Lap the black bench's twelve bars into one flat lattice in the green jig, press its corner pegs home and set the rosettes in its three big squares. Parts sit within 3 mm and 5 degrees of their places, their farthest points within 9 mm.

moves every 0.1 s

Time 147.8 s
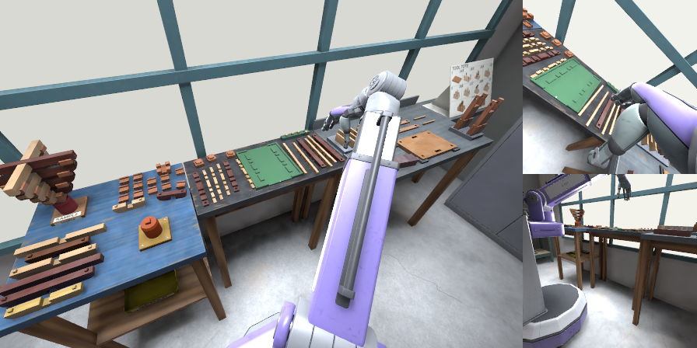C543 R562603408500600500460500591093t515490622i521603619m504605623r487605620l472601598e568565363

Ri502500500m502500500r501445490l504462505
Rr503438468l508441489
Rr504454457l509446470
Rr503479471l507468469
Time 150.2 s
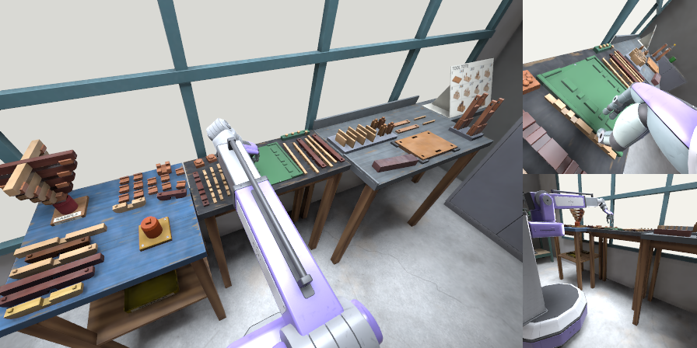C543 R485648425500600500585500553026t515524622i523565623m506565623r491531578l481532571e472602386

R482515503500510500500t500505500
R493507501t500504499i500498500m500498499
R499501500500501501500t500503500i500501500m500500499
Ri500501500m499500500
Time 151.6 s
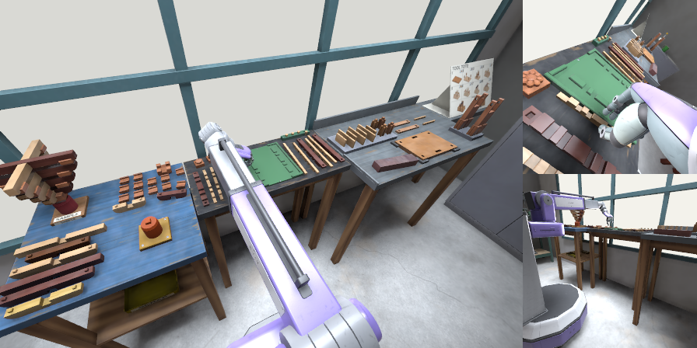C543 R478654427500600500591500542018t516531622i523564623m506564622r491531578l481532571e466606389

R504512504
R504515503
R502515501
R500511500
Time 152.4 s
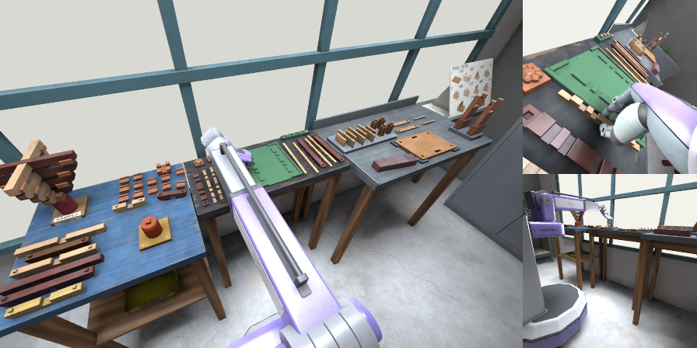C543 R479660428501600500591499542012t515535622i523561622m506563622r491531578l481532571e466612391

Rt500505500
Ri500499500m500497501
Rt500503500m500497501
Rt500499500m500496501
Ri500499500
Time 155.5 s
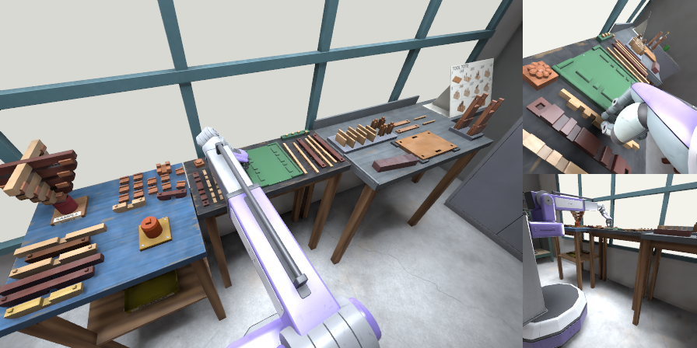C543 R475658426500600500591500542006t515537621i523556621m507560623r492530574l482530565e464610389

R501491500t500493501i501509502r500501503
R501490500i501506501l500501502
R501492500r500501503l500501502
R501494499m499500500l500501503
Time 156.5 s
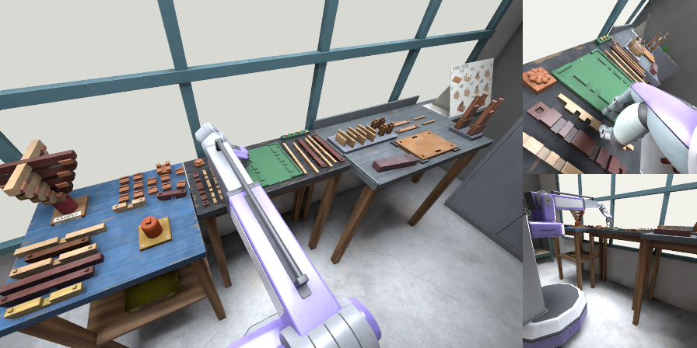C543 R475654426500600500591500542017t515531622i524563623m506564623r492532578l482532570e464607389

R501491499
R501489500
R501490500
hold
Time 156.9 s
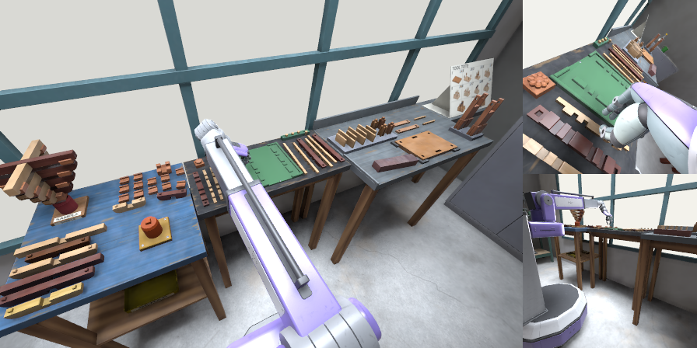C543 R475650426500600500591500542017t515531622i524563623m506564623r492532578l482532570e464604389

hold
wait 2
B500499500
B496492500
B490480500
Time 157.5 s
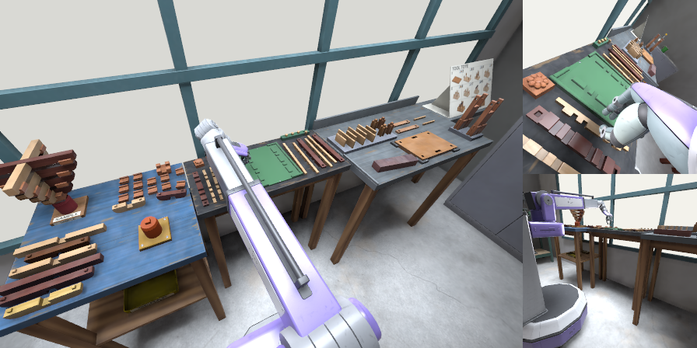C543 R476650426500600500591500542017t515531622i524563623m506564623r492532578l482532570e465603389

R503498499 B483467500
B478457500
B474451500
B475452500
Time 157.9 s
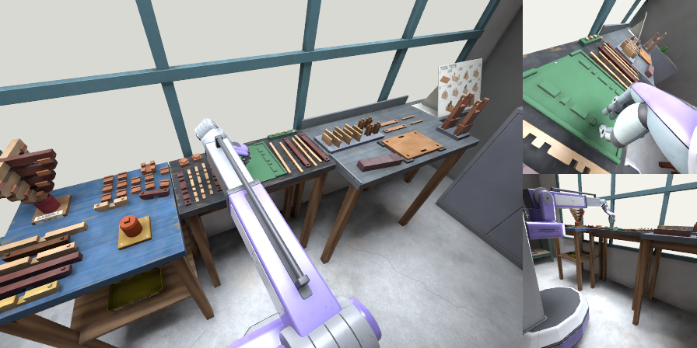C544 R481653425500600500591500541017t515531622i524563623m506564623r492532578l482532570e469606388

B478457500
B483466499
B489479499
hold
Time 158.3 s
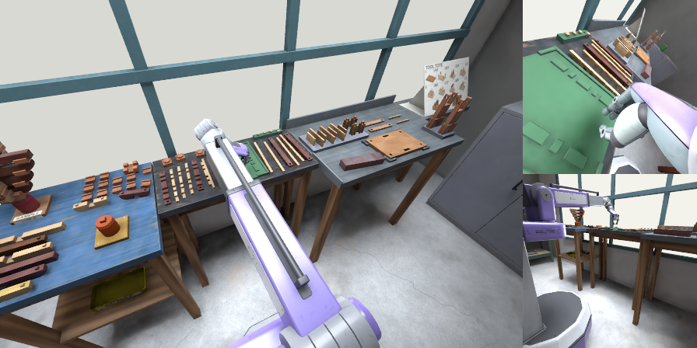C543 R482648431500600500590500543017t515531622i524563623m506564623r492532578l482532570e469601393

hold
hold
hold
hold
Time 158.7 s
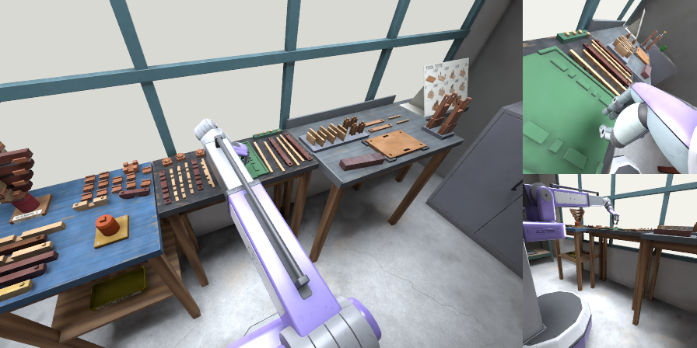C543 R481648431500600500590500543017t515531622i524563623m506564623r492532578l482532570e470601393

hold
hold
R491499495
R479499490t500499500i500501500
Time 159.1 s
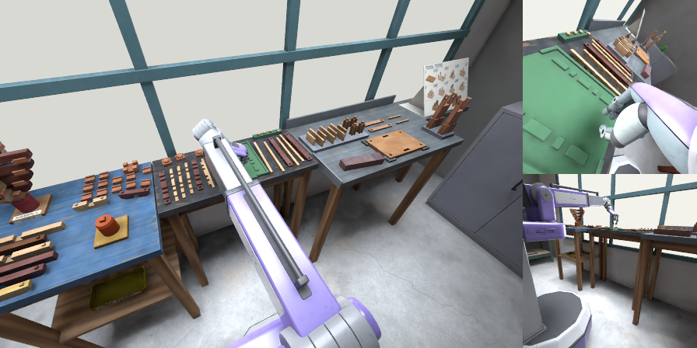C543 R474650428500600500591500542017t515531622i524563623m506564623r492532578l482532570e464603392

R464500483t500496500i500505500m500504500
R453500478i500504500
R447502475500501500500i500503500
R449504476
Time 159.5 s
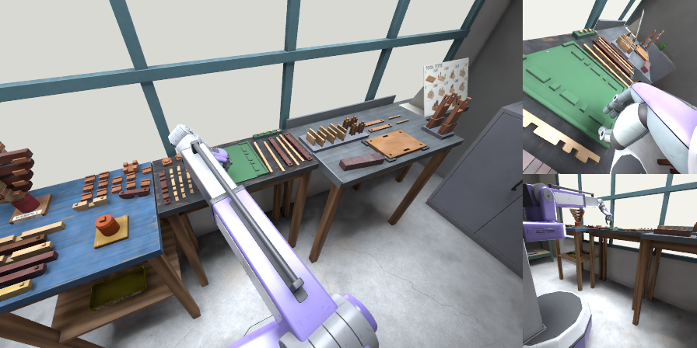C543 R458650421501600500591499541025t514528622i524567623m506568623r492532578l482532570e448603385

R461508482500500500500
R475511488500500500500
R489508494
hold
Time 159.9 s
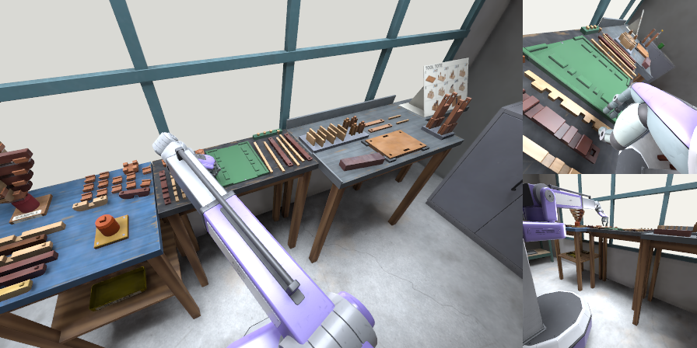C543 R450652417501600501591499541025t514528622i524568623m506568623r492532578l482532570e442605382

hold
hold
R502503500
R502508500
R501514500
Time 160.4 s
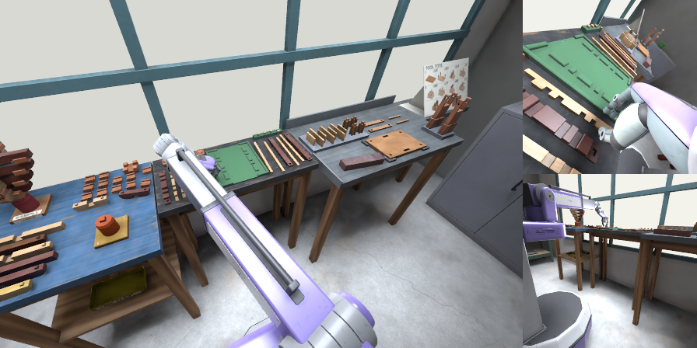C543 R446656416501600500591499541025t514528622i524568623m506568623r492532578l482532570e437608381

R501516500
R501514500
R501510500
R501506500
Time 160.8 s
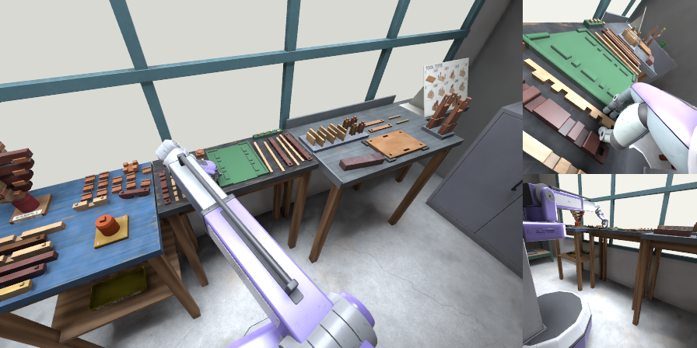C543 R450659417501600500591499542025t514528622i524568623m506568623r492532578l482532570e442611382

hold
Rt501503500i500497500m500498500
Rt501506500i500494499m500495500
Ri500493499
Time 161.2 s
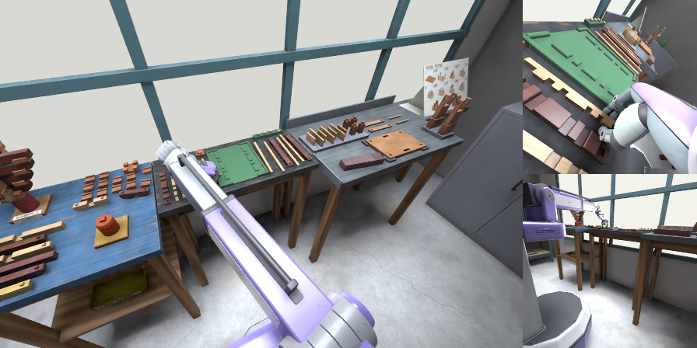C543 R445662416501600500591499541023t514528622i524566623m506566623r492532578l482532570e437614381

R502501500i500494499m500495500
R502501500500500500500t500506500i500497500m500495500
Rt500501500i500503501m500495500
Rt500506498i499500500m500498499
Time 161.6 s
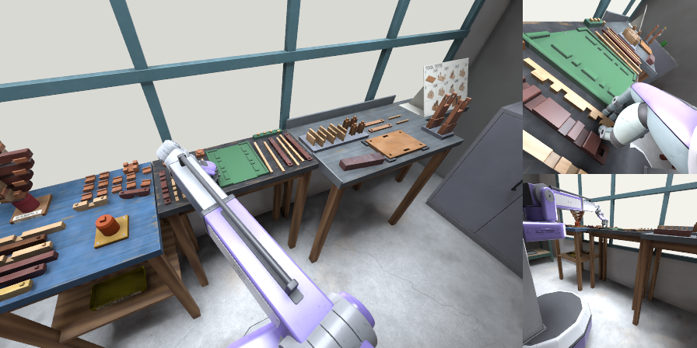C543 R445662416500600500591500541016t515530623i524562623m506561623r492532578l482532570e438613381

Rt501514495i499496499m500495497r500499496l501500498
Rt502523491i498490498m500491495l501499496
Rt503523491m499489495r500499496l502499496
Ri499490497m499488495r500499496l502499496
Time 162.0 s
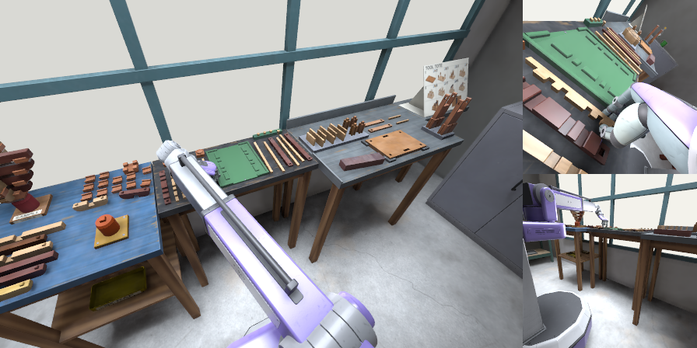C543 R445663416500600500591499541014t515532622i523561623m506561623r492531575l483531567e438614381

Rr500499496l502500496
Rr500499496l501499496
Rr500499496l501499496
Rr500499496l500499496
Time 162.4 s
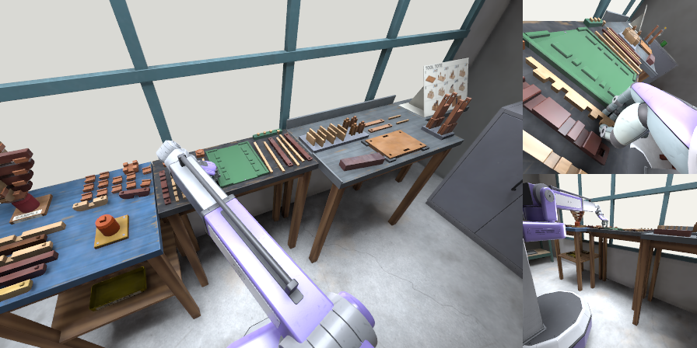C543 R445663416500600500591499541013t515532622i524561622m506560623r492529571l484530562e438614381

Rt502522491r500499496
R501495500r500499496
R501486500r500500496l500501499
R502471499500500501500
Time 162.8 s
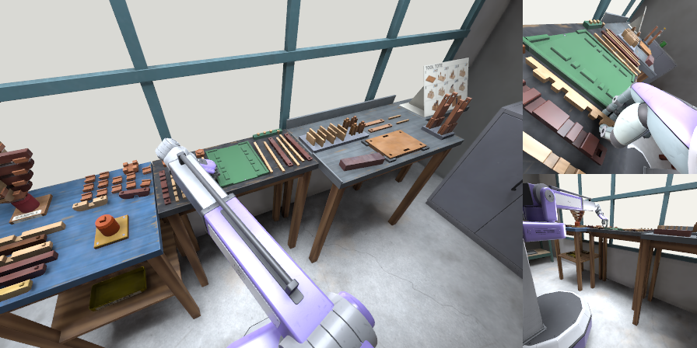C543 R450657417501600500591499542013t515532622i524561622m506561623r492529566l483530558e443610382

R503455498499500503500
R506453495496500510500r500500497l501500499
R511463490492500519500
R514478486489499525500
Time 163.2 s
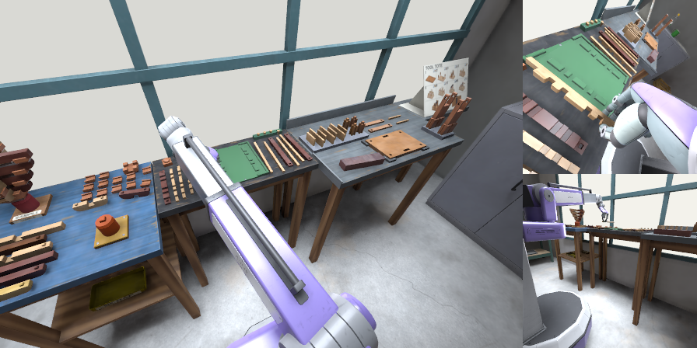C543 R452642415487599495590514541013t515532622i524561622m506561623r492529565l483531557e450593383

R515490485488499527500
R515498485487499528500
R515502485487500528500
R514502484488500528500
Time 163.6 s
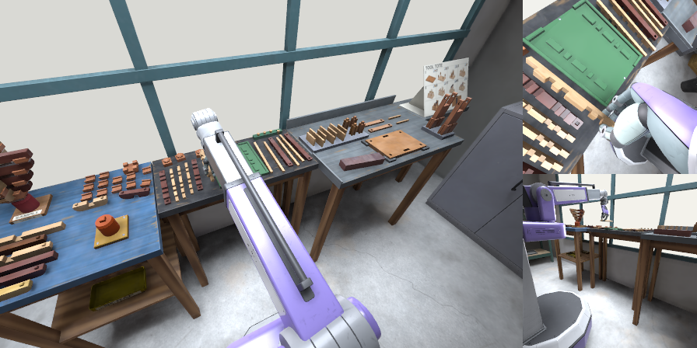C543 R451642406447582477574558534013t515532622i524561622m506561623r492529564l484531556e468590383

R514502484488500528500
R514503484488499529500
R514503484488499528500
R513506484487499528500
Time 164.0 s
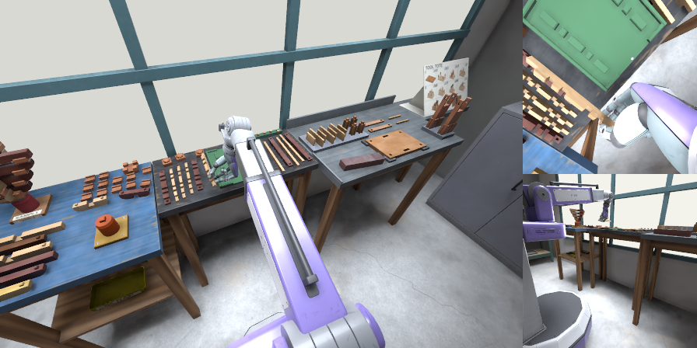C543 R455642399421550465545587523013t515532622i524561622m506561623r492529564l484531556e490596383

R512510484487500528500
R511522486489500525500
R509537489492500519500
R505543493495500511500
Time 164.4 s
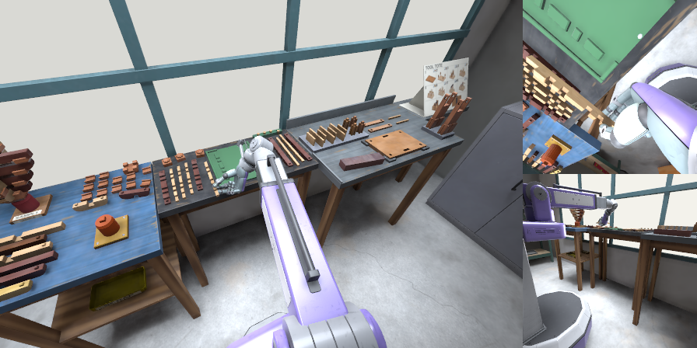C543 R458652393410517461515598510013t515532622i524561622m506561623r492529564l484531556e505614382

R503537497498500505500
R501524499
R501511499
hold
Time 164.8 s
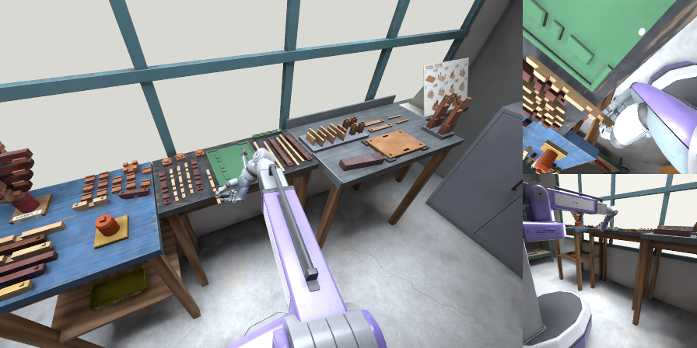C543 R459660393409514460512599509013t515532622i524561622m506561623r492529564l484531556e507625382

hold
R500499500
hold
hold
hold
R500499500
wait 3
R501502499500499499500
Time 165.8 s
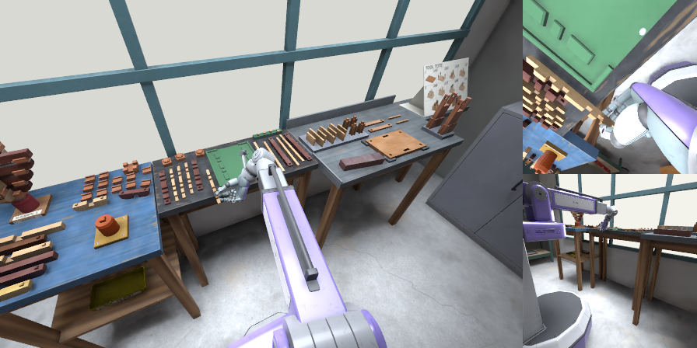C543 R458660393409515460513599509013t515532622i524561622m506561623r492529564l484531556e507624382

R501504499500498498500
R500507500
R500508500
hold
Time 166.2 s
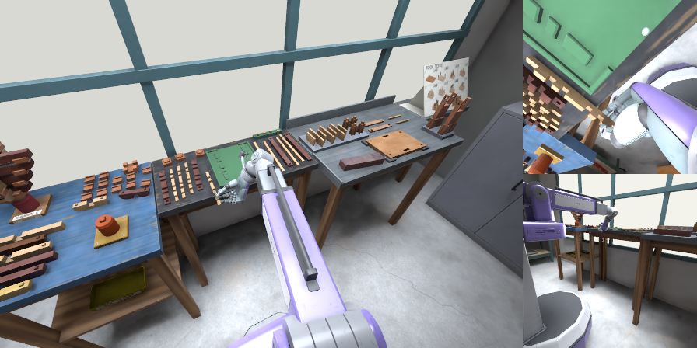C543 R458663393410517459514599509013t515532622i524561622m506561623r492529564l484531556e506626383

R501501500501500500500
hold
Rt502521492m500488494
hold
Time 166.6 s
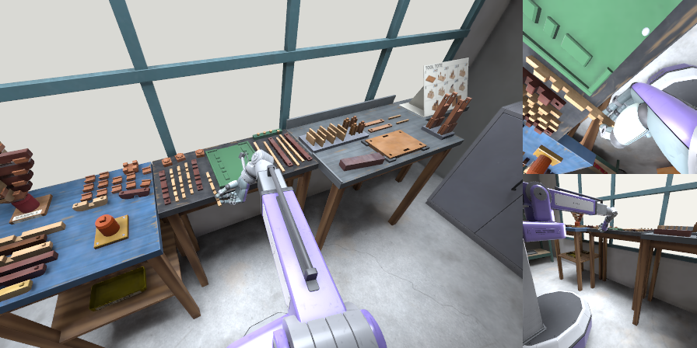C543 R459664393410517459514599510013t515532622i524561622m506561623r492529564l484531556e506626383

Rt501511497i499495499m500494498
Rt500501500i500501500m499500500r500500501
Rt499500500m499501500r500500501
Rt500500499i500501500m499501500r500500499
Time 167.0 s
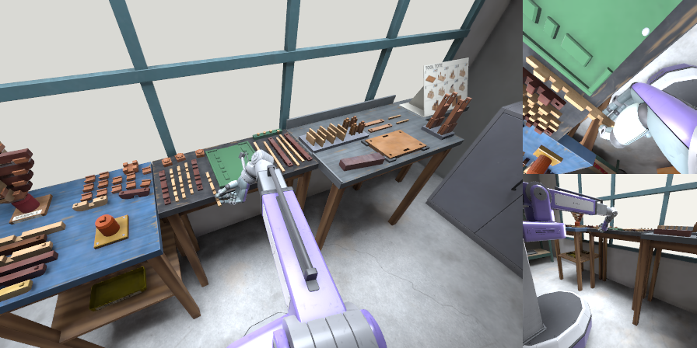C543 R459663393410517459514599510016t515531622i524563623m506562623r493529565l484530556e506626383

Rt500500499i500501500m500501500r500500499
Rt500499500i500501500m500501500
Rt500495500i500505500m500505500r500500501l500500501
Rt500495500i500506500m500506500r499500504l499500505
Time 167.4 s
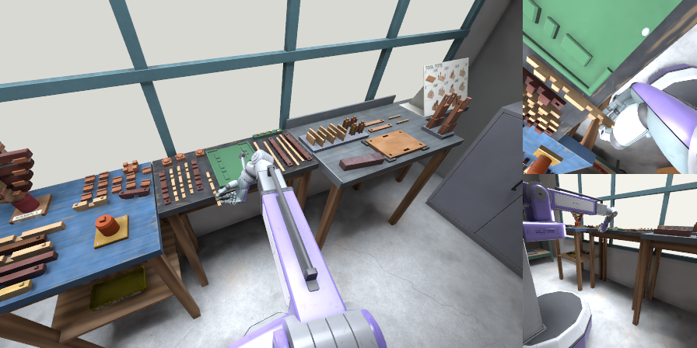C543 R459663393410517459514599510019t515530622i524564623m506563623r493529565l484530556e506626383

Rr499502509l500499507
Rt500499500l499501509
Ri499500500r500501505l500501505
Ri500499500r500501503l500501503
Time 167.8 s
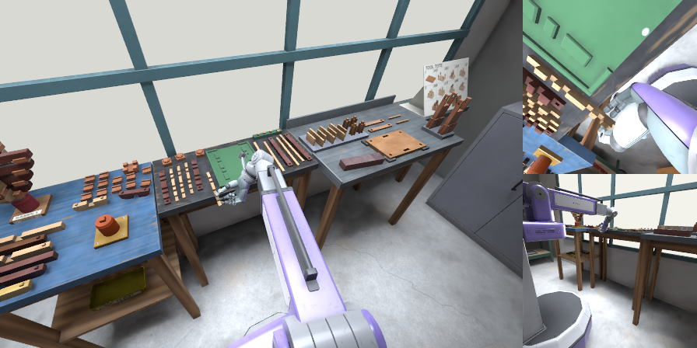C543 R459663393410517459514599510028t515526622i524569623m506569623r492530574l482531565e506626383

Rr500501503l500501502
Rr499501503l500501505
hold
R502499500l500501502
R507499502l500501502
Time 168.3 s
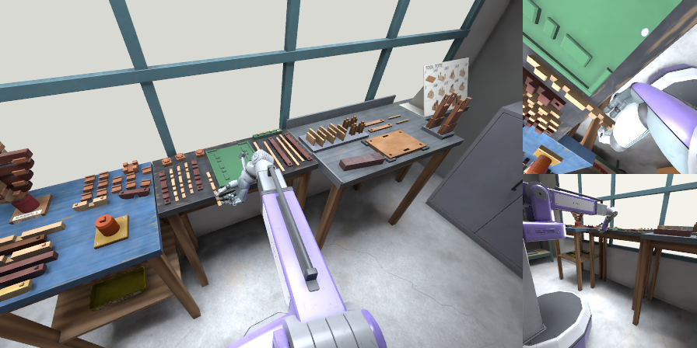C543 R459663393410517459514599510028t515526622i524569623m506569623r491531578l482532569e506626383

R513498505
R517489507
R517477508
R513467506
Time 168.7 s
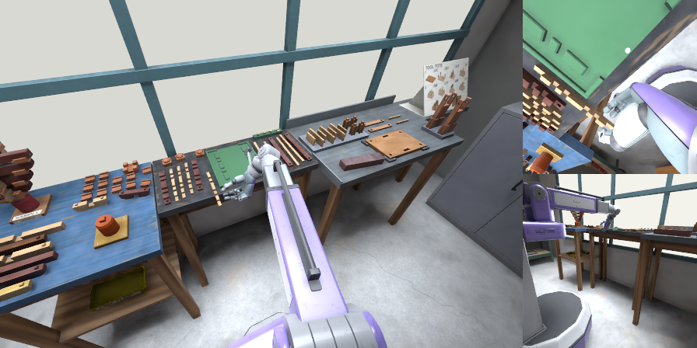C543 R465657396410517459514598510028t515526622i524569623m506569623r491531578l482532570e511623385

R507463502
R503468500
R501477500
R501487500
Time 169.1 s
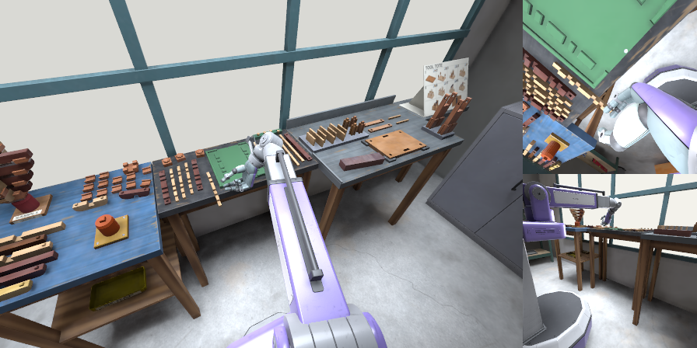C543 R466646397410517459515598510028t515526622i524569623m506569623r491531578l482532570e512612386

hold
hold
hold
R498500501502500496500
R496499502504500491500t500502500m500497499
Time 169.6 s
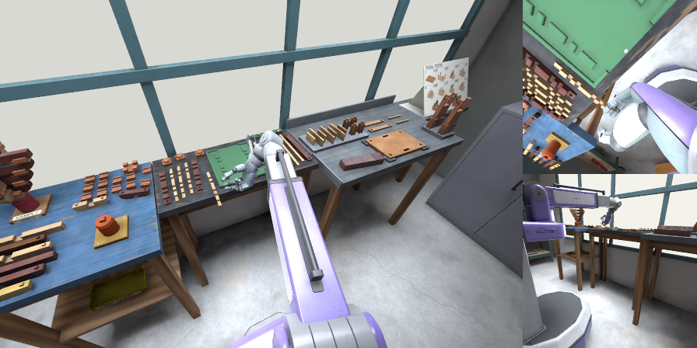C543 R466646397411519459516598511028t515526622i524569623m506569623r491531578l482532570e512611386

R493499504506500484500t500505500i500497500m500495499
R490499506508500479500m500496500
R487499507511500475500i500497500
R486499507512501473500t500503499i499500500m500499500
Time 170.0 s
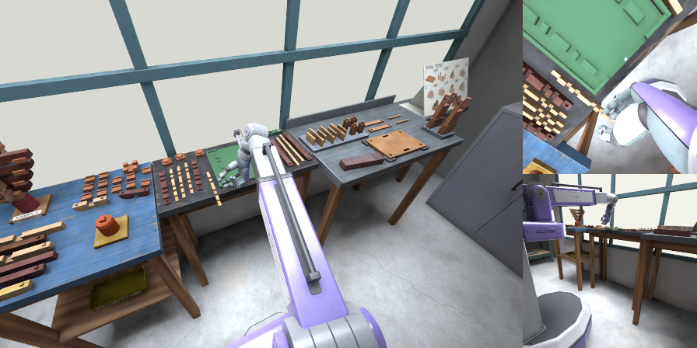C543 R463647399420547462542588521020t515530622i524566623m506565623r491531578l482532570e499602385

R485499507512501472500t501510497i499496499m500495498r500499497l501500499
R485500507513501472500t499500500i500499500m500499500r500500499l500500501
R485501506513501472500t500503499i500499500m500498499l500500501
R485501506513501472500t500506498i500497500m500496499r500499496l501500498
